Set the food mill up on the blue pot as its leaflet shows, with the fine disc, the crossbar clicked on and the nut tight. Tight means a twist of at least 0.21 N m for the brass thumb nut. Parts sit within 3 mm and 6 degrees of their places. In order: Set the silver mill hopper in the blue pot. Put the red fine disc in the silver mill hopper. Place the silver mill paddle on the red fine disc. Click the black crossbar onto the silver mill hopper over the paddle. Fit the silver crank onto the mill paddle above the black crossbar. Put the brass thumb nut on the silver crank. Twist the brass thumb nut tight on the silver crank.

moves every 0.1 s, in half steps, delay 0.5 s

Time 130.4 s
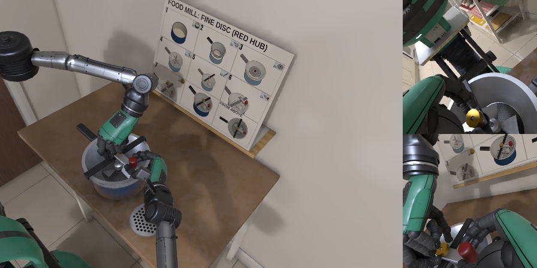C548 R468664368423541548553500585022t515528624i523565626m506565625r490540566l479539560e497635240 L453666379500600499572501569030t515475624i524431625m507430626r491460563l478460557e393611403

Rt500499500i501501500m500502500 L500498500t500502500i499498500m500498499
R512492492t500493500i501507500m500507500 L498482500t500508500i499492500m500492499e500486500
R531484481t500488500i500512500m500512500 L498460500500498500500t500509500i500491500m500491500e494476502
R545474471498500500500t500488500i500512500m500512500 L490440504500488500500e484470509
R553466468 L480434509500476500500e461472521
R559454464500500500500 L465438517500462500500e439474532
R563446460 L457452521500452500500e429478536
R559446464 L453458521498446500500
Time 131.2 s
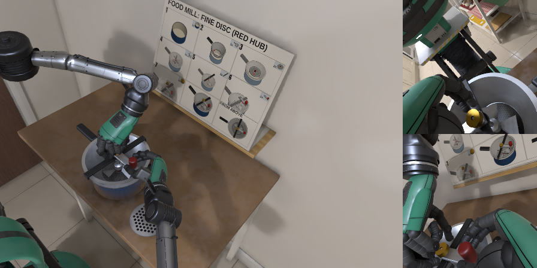C548 R470663367423541548553500585030t515524625i524569626m506570626r490540566l479539560e497633238 L453664379500600499572501569042t515481624i523425625m507425625r491460566l478460559e393609403

R549454470 L453464521498444500500
R529472481 L455466521498446502500
R512488492 L457468519498450502500e419486517
L472478513500466500500
L486490506500484500500
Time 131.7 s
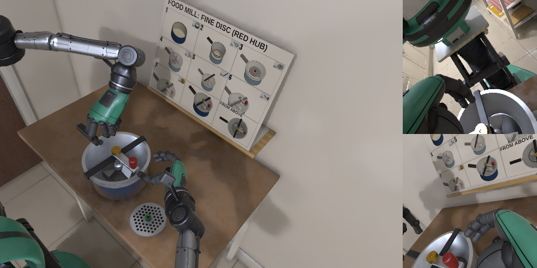C548 R484652358423542548554501584050t515515625i524579626m506579626r490540566l479539560e495621231 L446650383500600500549500587050t514486624i524421625m507421625r491460566l478460559e378603411

L498500500
hold
hold
hold
hold
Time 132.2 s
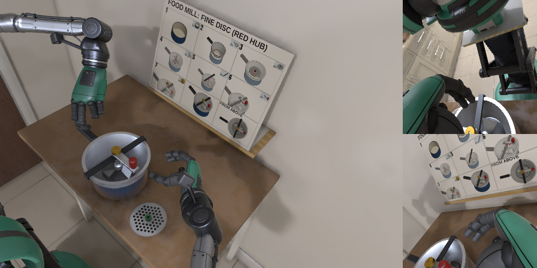C548 R489647354423541548553500585050t515514625i524579626m506579626r490540566l479539560e494617229 L437642387501600499511500599050t515486624i524421625m507421625r491460566l478460559e361600415

hold
hold
hold
hold
hold
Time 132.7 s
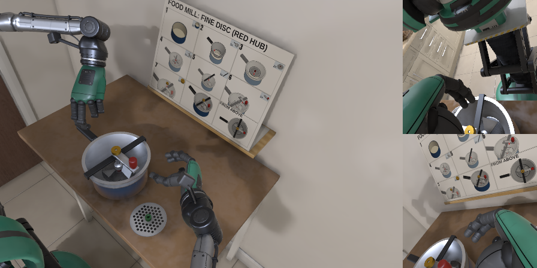C548 R490648354423541548553501585050t515514625i524579626m506579626r490540566l479539560e494617229 L437642387500600499511501599050t515486624i524421625m507421625r491460566l478460559e361600415

hold
hold
hold
hold
hold
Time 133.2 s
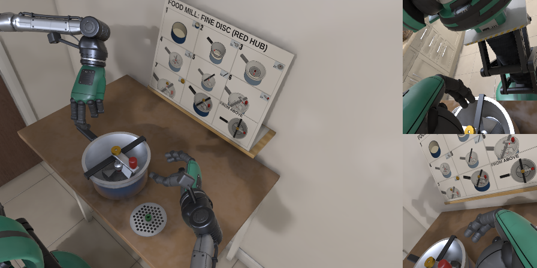C548 R490648354423541548553501585050t515514625i524579626m506579626r490540566l479539560e494617229 L437642387500600499511501599050t515486624i524421625m507421625r491460566l478460559e361600415

done
